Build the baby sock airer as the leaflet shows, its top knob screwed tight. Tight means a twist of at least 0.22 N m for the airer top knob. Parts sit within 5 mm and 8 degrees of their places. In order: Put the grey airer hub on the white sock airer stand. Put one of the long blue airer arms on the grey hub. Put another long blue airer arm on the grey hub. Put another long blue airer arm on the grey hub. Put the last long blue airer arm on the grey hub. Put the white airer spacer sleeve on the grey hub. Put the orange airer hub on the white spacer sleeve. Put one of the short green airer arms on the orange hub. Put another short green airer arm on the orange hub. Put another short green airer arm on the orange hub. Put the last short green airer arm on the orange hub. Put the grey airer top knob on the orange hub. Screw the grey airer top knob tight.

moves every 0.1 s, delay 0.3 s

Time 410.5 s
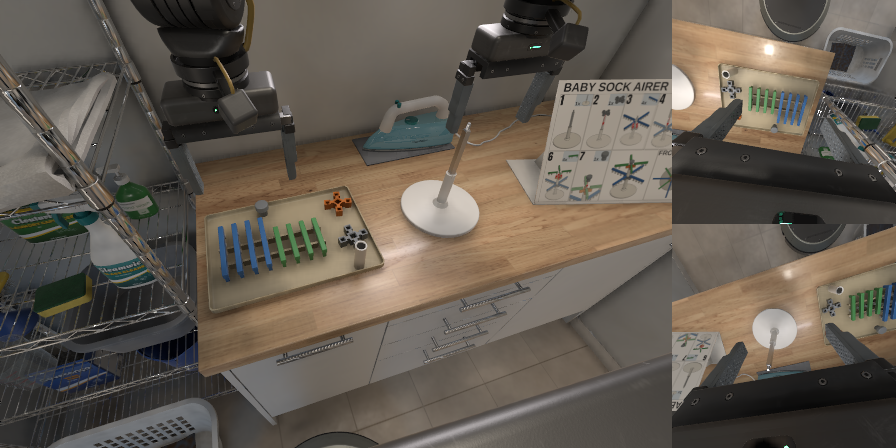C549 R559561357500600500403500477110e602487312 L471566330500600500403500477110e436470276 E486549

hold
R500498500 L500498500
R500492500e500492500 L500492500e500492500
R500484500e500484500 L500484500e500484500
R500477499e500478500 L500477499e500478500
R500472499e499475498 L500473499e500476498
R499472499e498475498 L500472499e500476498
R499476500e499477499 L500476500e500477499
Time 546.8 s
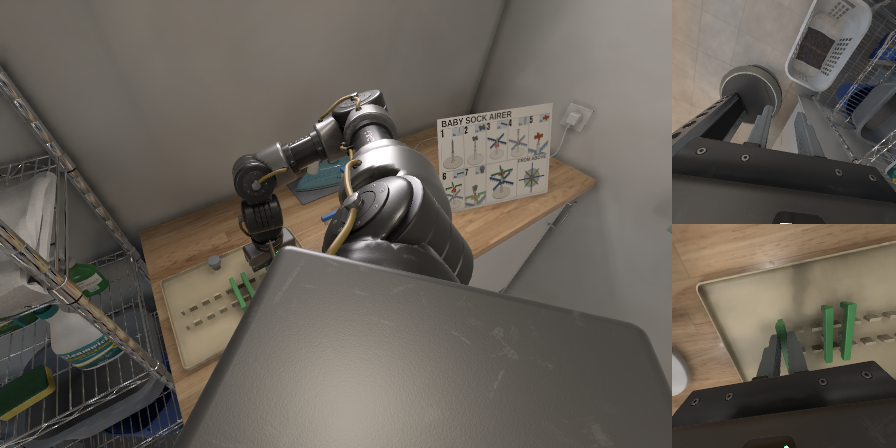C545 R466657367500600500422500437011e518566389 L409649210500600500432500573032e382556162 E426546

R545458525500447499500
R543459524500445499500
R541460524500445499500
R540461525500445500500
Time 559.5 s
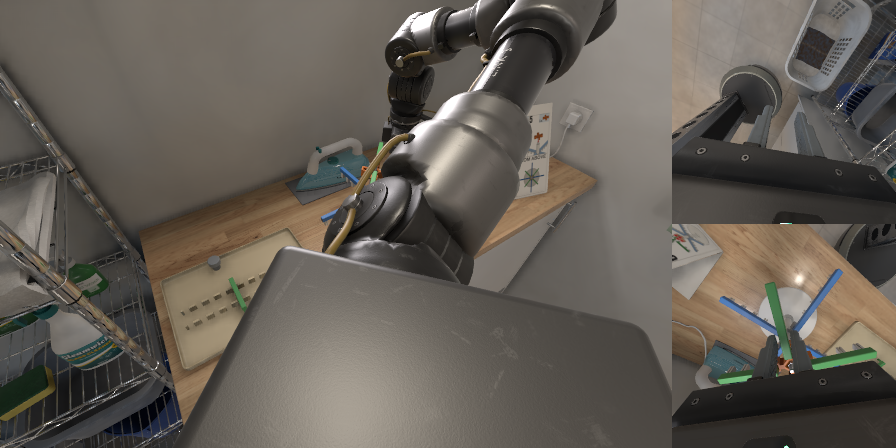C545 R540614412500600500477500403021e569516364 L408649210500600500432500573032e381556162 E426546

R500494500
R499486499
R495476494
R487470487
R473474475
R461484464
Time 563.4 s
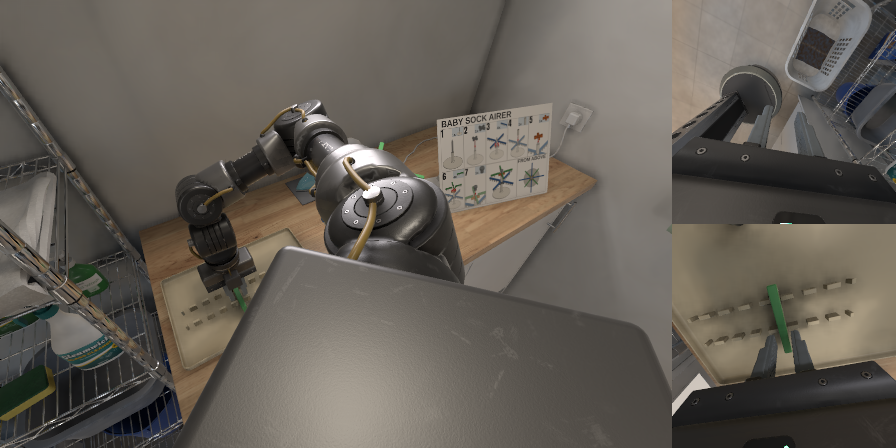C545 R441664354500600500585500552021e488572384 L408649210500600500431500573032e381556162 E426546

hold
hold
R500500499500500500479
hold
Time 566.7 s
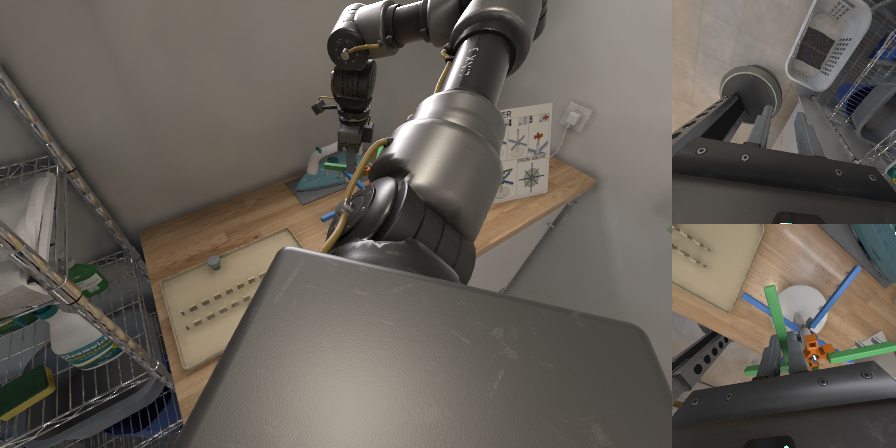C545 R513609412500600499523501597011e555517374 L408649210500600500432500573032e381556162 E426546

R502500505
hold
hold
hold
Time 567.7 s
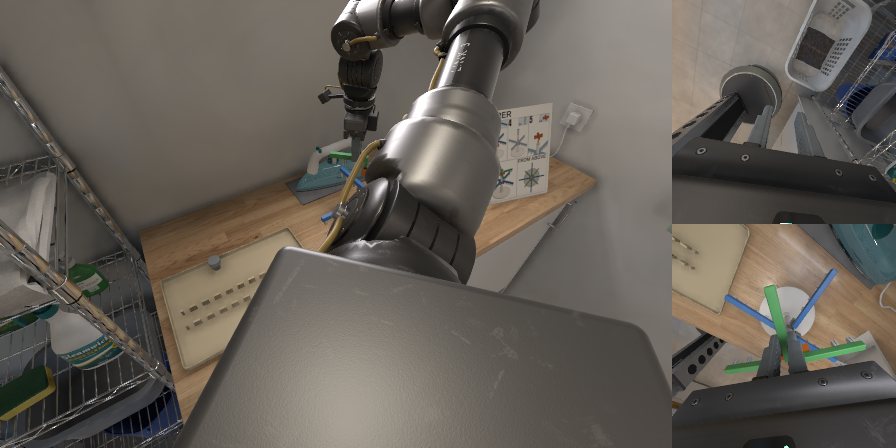C545 R515609418500600500523500597011e553517375 L408649210500600500432500573032e381556162 E426546

R500505499
R500505500
R501506500
R501505500
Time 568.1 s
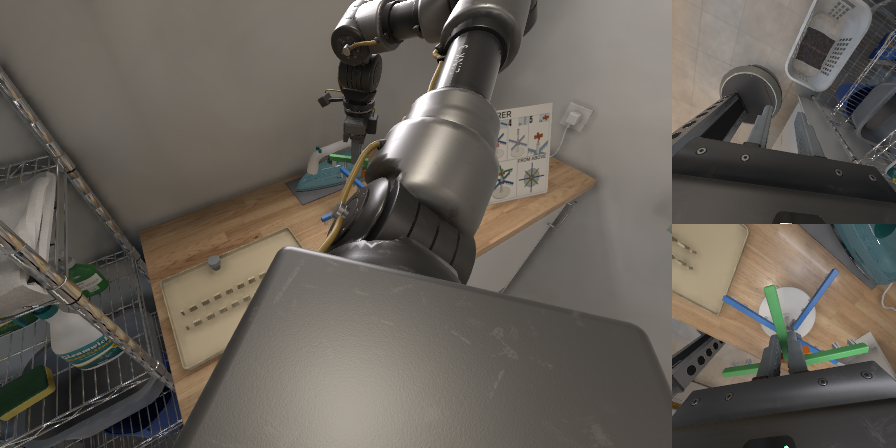C545 R515611418500600500523500597011e553518376 L409649210500600500431500573032e381556162 E426546

R501504500
R501504500
R501504500500500500510
hold
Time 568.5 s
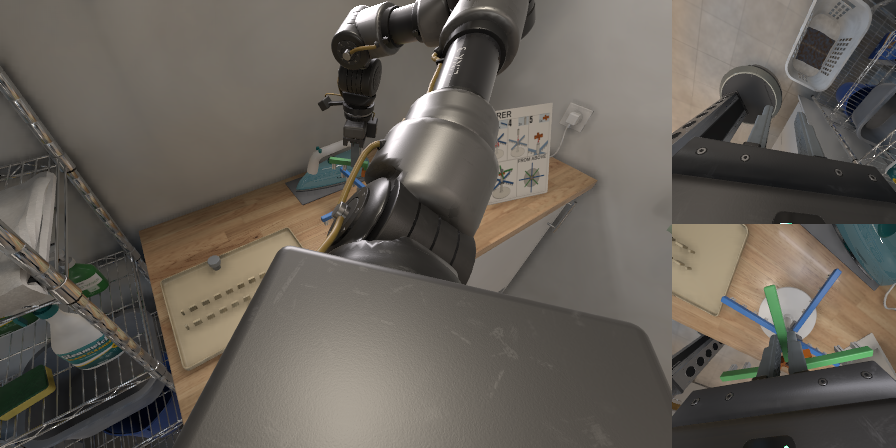C545 R515613418500600500523500597011e553519376 L408649210500600500431500573032e381556162 E426546

hold
hold
hold
hold
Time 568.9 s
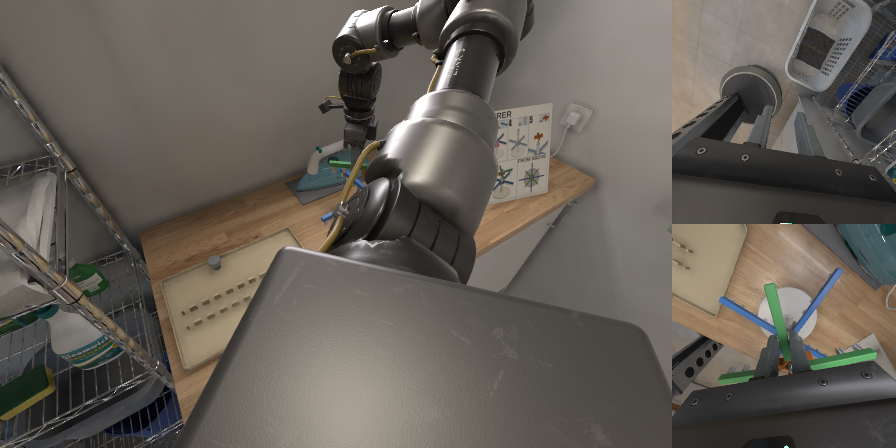C545 R515614418500600500524500597021e553520376 L409649210500600500432500573032e381556162 E426546

hold
R500493500
R500485498
R500478492
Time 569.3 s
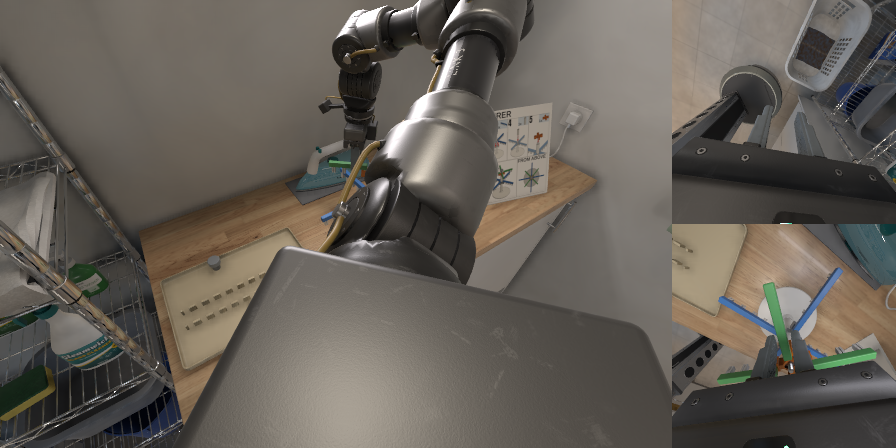C545 R515614418500600500523500597021e553520376 L409649210500600500431500573032e381556162 E426546

R498479482500500500529
R495489465
R492504449
R489519441
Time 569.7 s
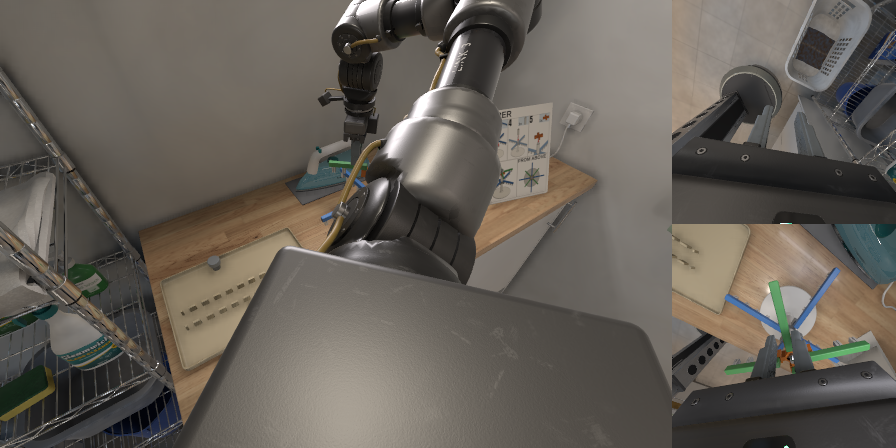C545 R514607415500600500523500597021e555515373 L408649210500600500432500573032e381556162 E426546

R484529441
R478538445e494523513
R472542452
R464547463
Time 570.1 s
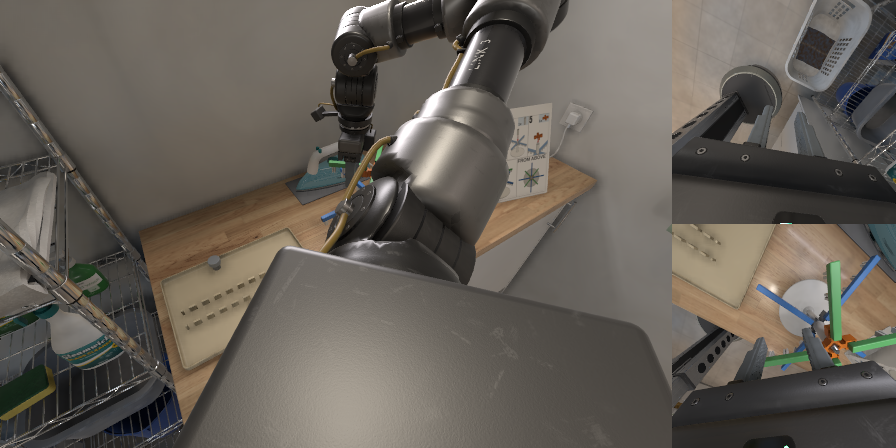C545 R509613393500600500523499597050e559516371 L408649210500600500431500573032e381556162 E426546

R458548473
R452547485500501500500
R447545495
R443542502
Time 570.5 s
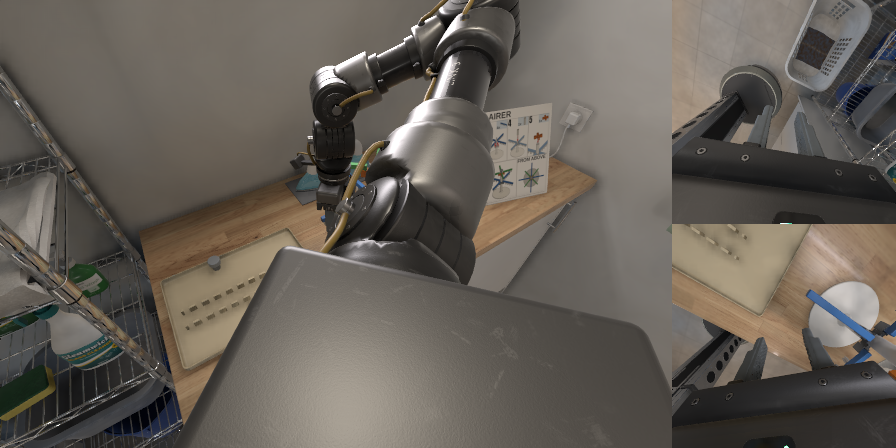C545 R496631378500600500523500597050e548532382 L408649210500600500431500573032e381556162 E426546

R441537507
R439531510e447554501
R436526510e442540498
R432519509e437523496
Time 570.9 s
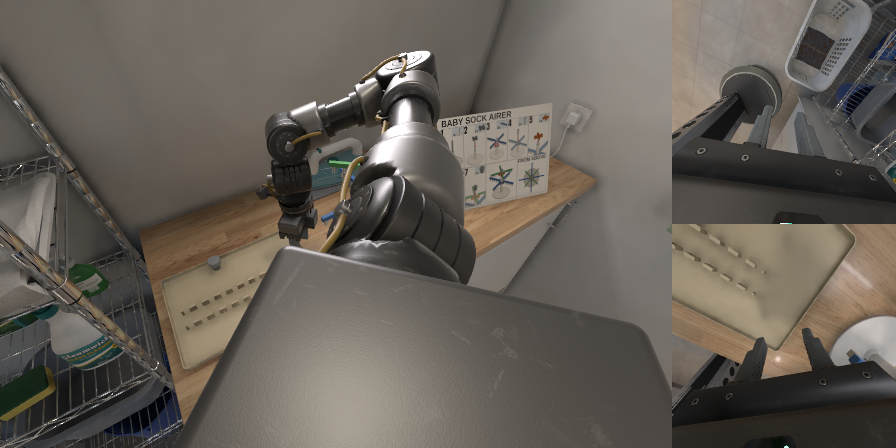C545 R473649378500600500524500597050e528559388 L408649210500600500432500573032e381556162 E426546

R431513508e432511493
R432506506e433498491
R436502504e436491488
R445498503e446488487
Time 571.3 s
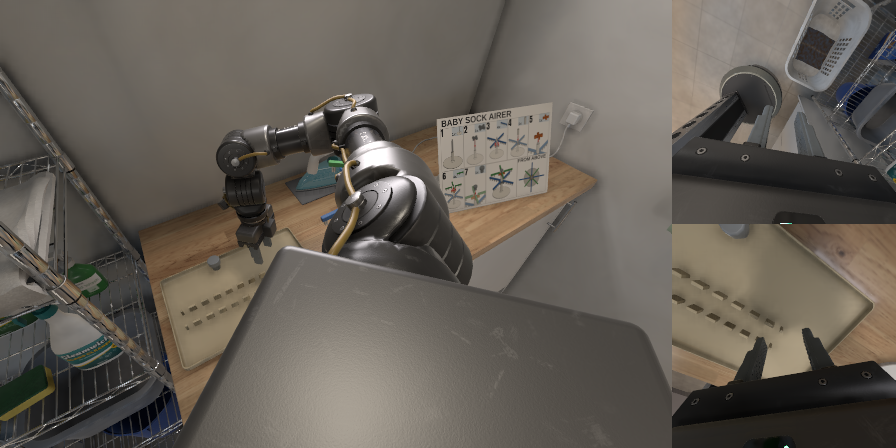C545 R447657381500600499524501597050e503570387 L408649210500600500432500573032e381556162 E426546

R455497502
R467499501
R478501501
R488502501
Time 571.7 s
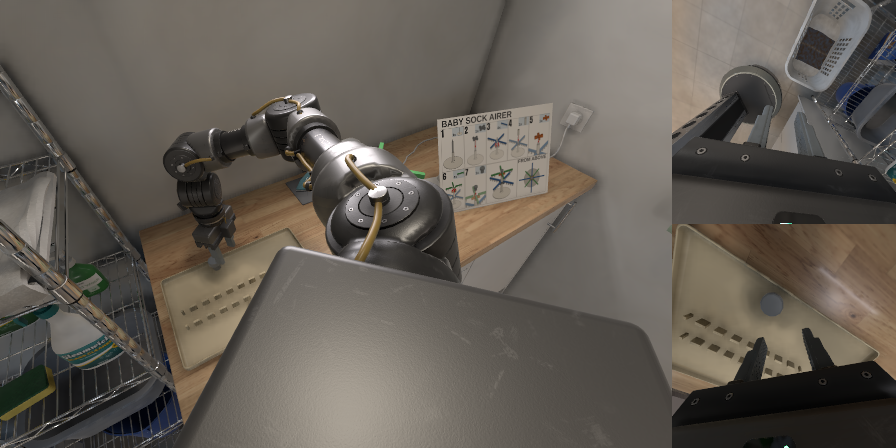C545 R424658383500600500524500597050e480567382 L409649210500600500432500573032e381556162 E426546

R494501500
hold
hold
hold
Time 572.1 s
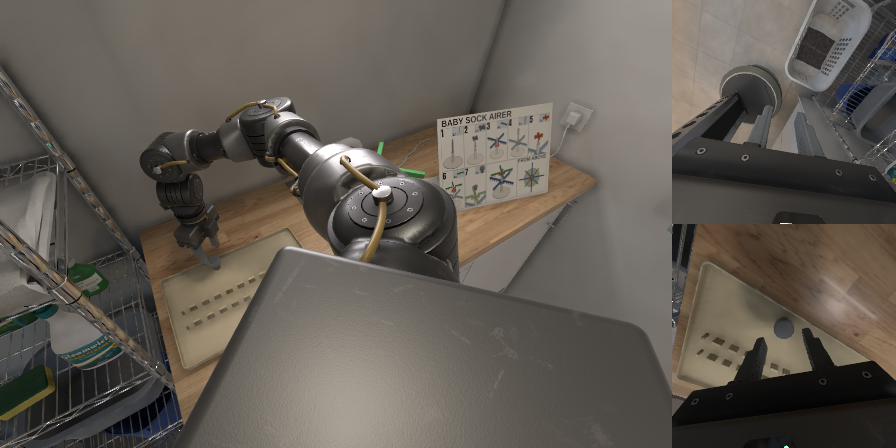C545 R417658383500600500524500597050e473568379 L409649210500600500432500573032e381555162 E426546

R501505500
R501511500
R500517500
R499520500
R500518500
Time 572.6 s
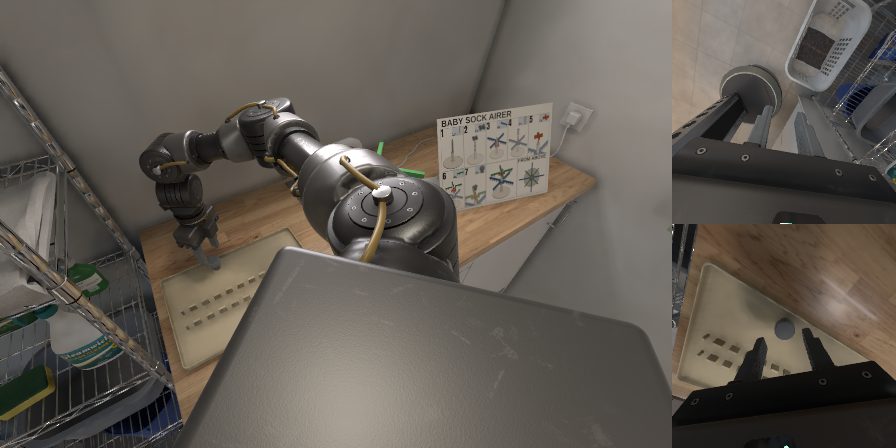C545 R418660383500600500524500597050e473569379 L408649210500600500431500573032e381555162 E426546

R500512500
R501506500
hold
hold
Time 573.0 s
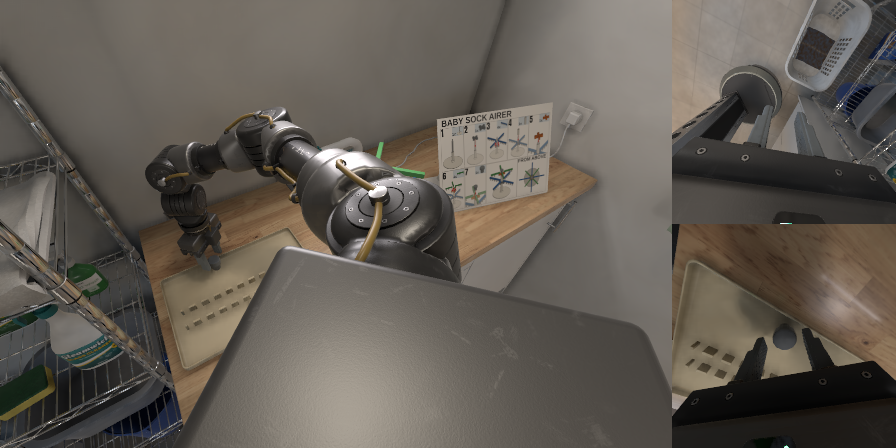C545 R417667383500600500524500597050e472573377 L409649210500600500431500573032e381555162 E426546

R500499500500500500460
R500499500500500500460
R500500500500500500460
R500500500500500500462
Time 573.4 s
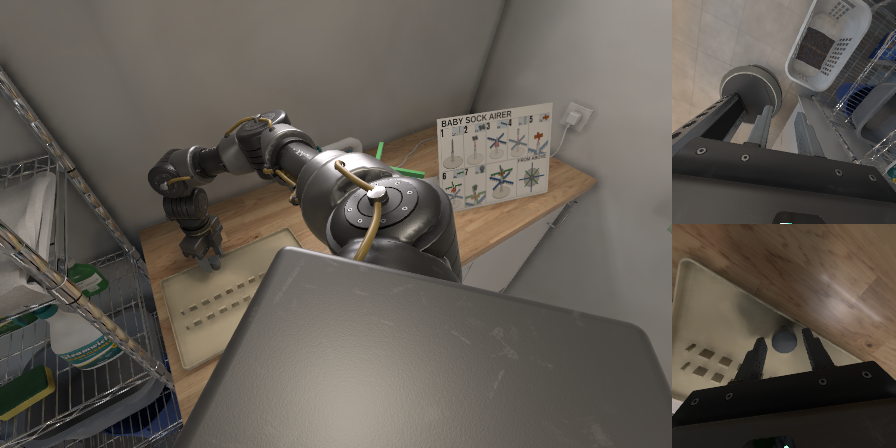C545 R418668383500600500524500597050e472573377 L408649210500600500431500573032e381555162 E426546

hold
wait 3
R500493500
R500486500
R503478500
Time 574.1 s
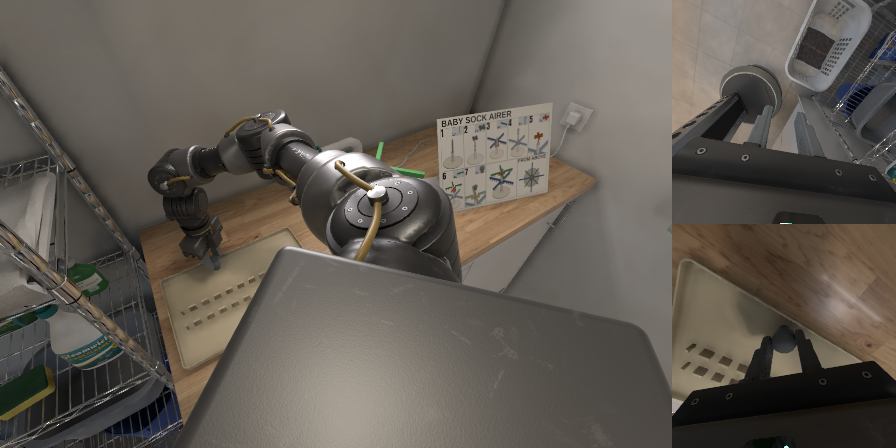C545 R417668383500600500524500597032e472573377 L408649210500600500432500573032e381555162 E426546

R509475501
R524476503
R541482505500499500500
R557489506499496500500
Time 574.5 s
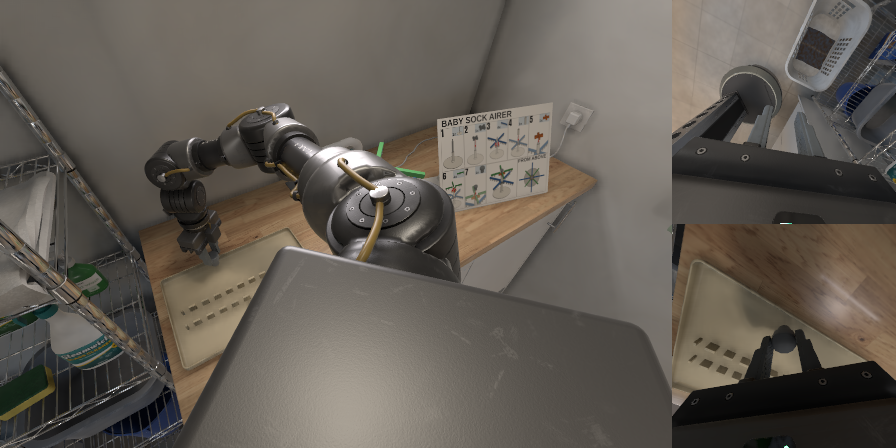C545 R419660383500600500524500597032e475569380 L409649210500600500432500573032e381555162 E426546

R565493506499492500500
R569495505499489500500
R569496502500487500500
R567492497500487500500
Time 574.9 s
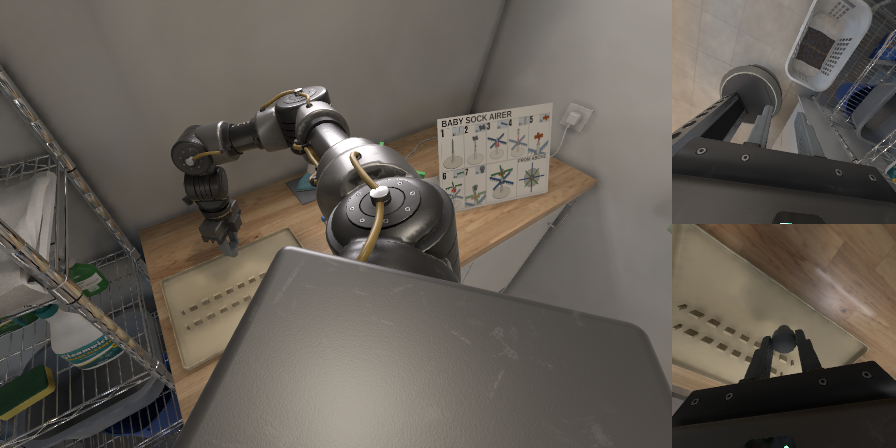C545 R439655385500600500519500598032e495564387 L409649210500600500431500573032e381555162 E426546

R566487492499486499500
R560476487499485499500
R554464485499484499500
R545453489500484500500
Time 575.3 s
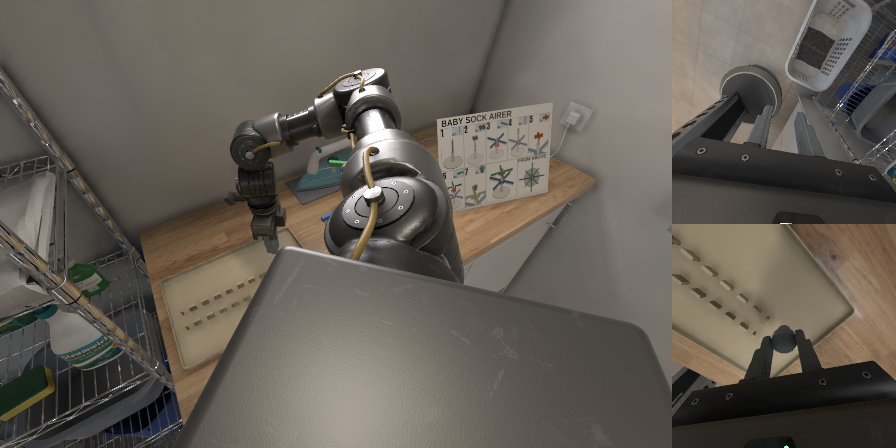C545 R466651384499600501501499600032e521558389 L408649210500600500432500573032e381555162 E426546

R538448495499484500500
R532451504499486499500
R529456511499487499500e534479487
R530458519500487499500e532468484
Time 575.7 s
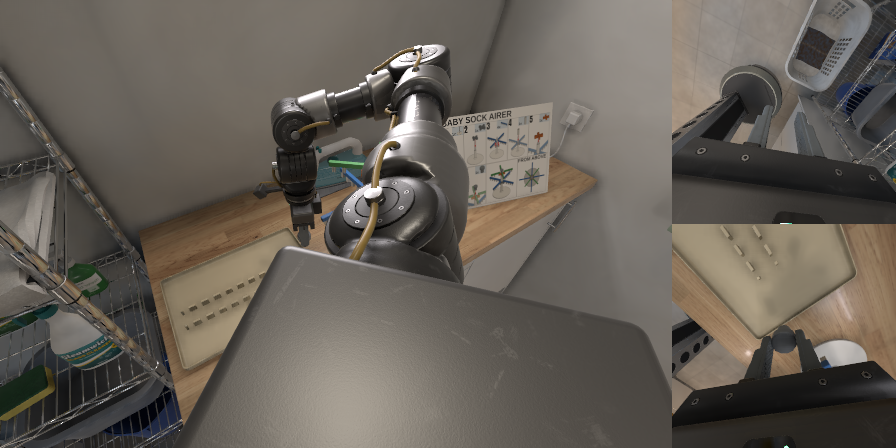C545 R485634379499600500478499598032e542547386 L408649210500600500431500573032e381556162 E426546

R533457526500486500500e530458480
R536456531500486500500e526449476
R537456534500486500500e520440473
R539460537500486500500e510435471
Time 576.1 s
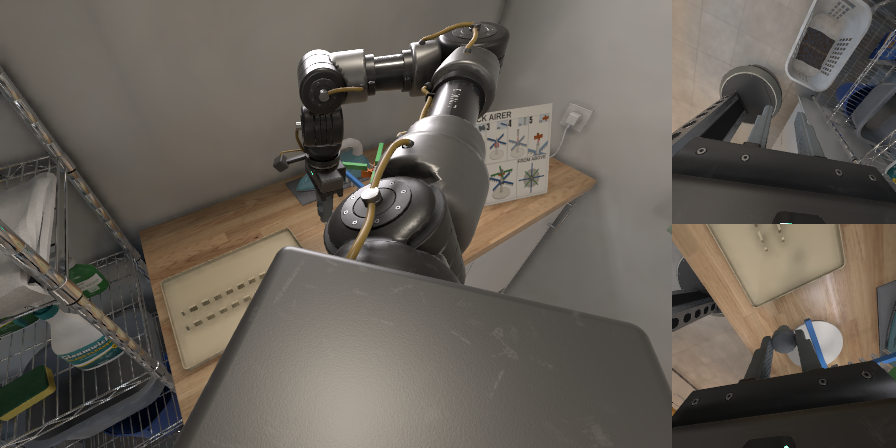C545 R498616386500600500460500592032e557535378 L409649210500600500431500573032e381556162 E426546

R539464540500487500500e503443473
R537473540501489500500e499464482
R535485538501491500500
R529501532500493500500
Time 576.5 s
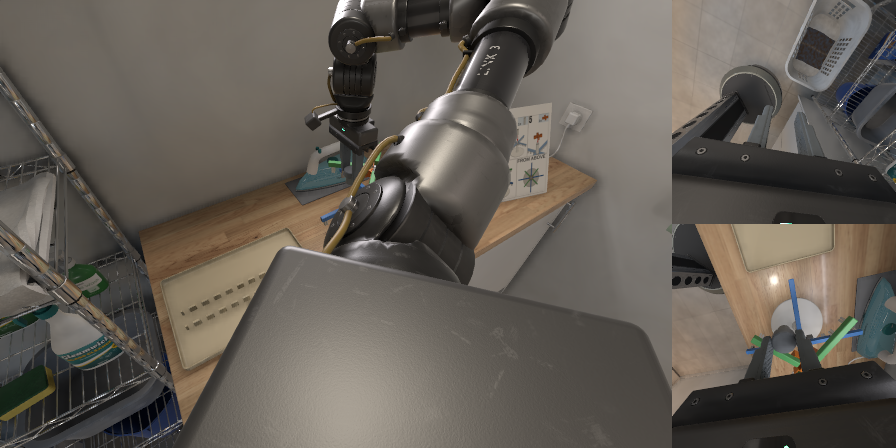C545 R514600401500600499443501582032e561511368 L408649210500600500431500573032e381556162 E426546

R522514524500496500500
R512518513
R504516505
R501511500
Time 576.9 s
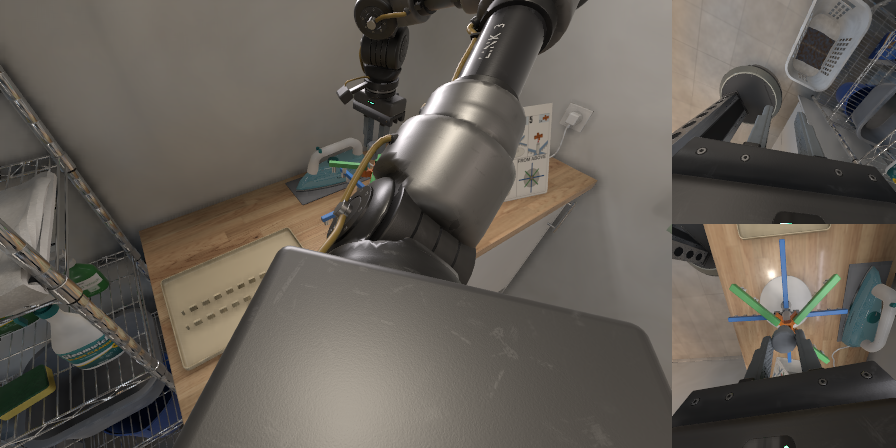C545 R526599413500600499435500576032e561508366 L408649210500600500432500573032e381556162 E426546

R500507499
hold
hold
hold
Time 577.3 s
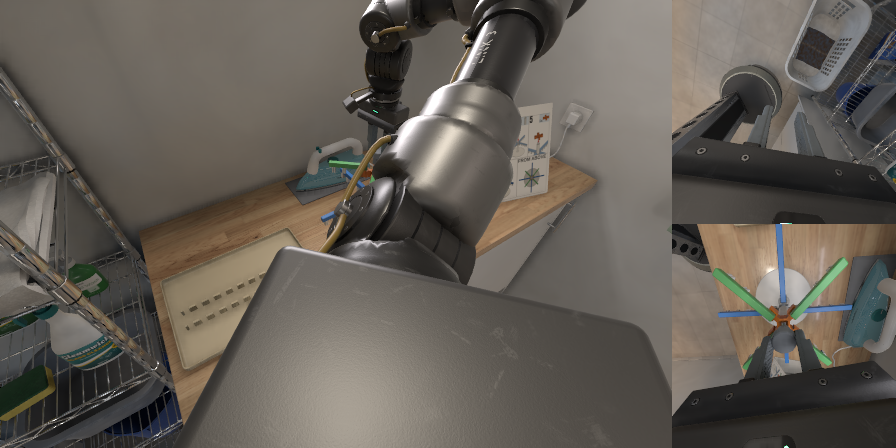C545 R528604415500600500435500576032e561510368 L409649210500600500431500573032e381556162 E426546

R500501500
R499503499500499500500
R499504499
R500505500
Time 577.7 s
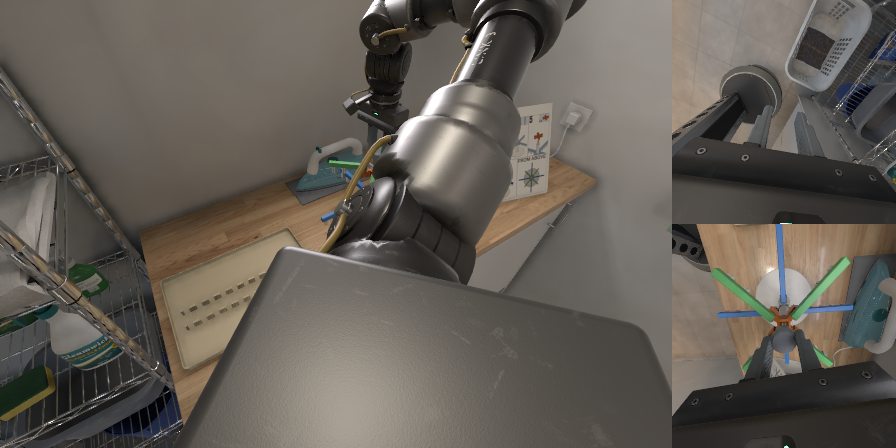C545 R528604415500600500435500576032e561511368 L408649210500600500431500573032e381556162 E426546

R500505500
R500505500
R500506500
R500506500
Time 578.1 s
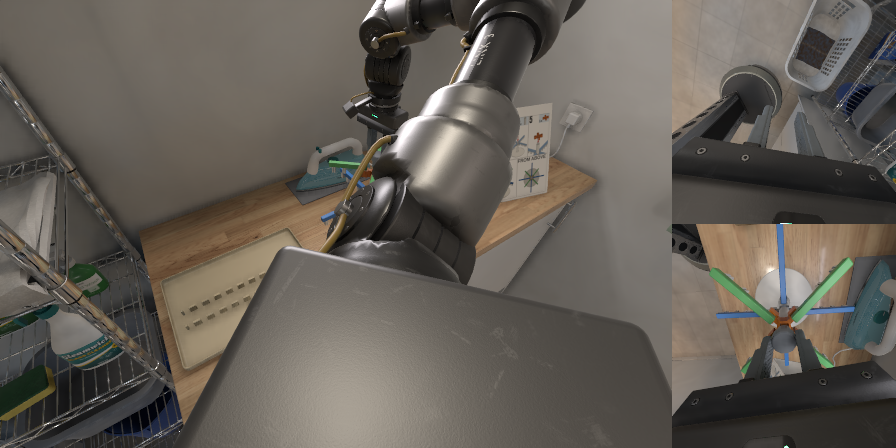C545 R528606415499600500435500576032e561512368 L409649210500600500432500573032e381556162 E426546

R501504500
R501500500
hold
hold
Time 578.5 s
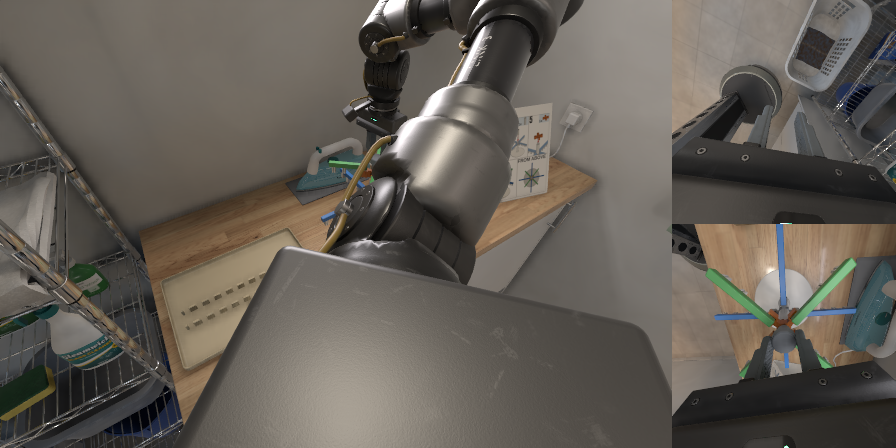C545 R527608415500600500434500576032e561513369 L409649210500600500432500573032e381556162 E426546

hold
hold
hold
R501500501500523499500
R501500501500545499500
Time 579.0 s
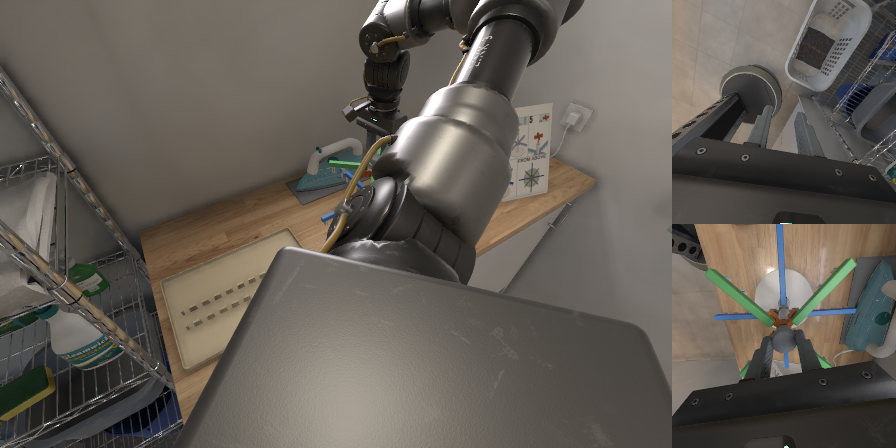C545 R527608415500600500434500576032e561512369 L409649210500600500431500573032e381556162 E426546

R501500501501557499500
R501500501501558500500e507512501
R502500501500559500500
R502500501500558500500e502503500
